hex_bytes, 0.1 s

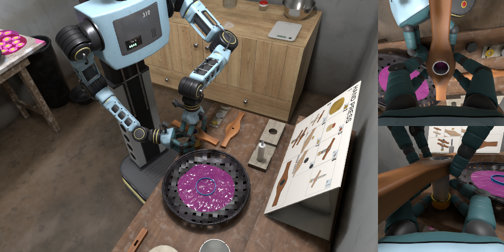R -55 910 785, 98 5 -18, -18 1 -98, 31, tips 19 -25 130, 19 23 129, -19 26 130, -19 -26 130. L -48 854 785, -2 100 1, 59 0 81, 43, tips 19 29 130, 19 -30 131, -19 -31 130, -19 31 130. Base. Camera 1745, -6 72 69, 100 8 0

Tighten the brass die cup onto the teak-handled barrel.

801803803800800800BDE8008457F28007857E280078D7E38008747E38008008008047F87F8BEB800800800800800800800800800800800800800800800
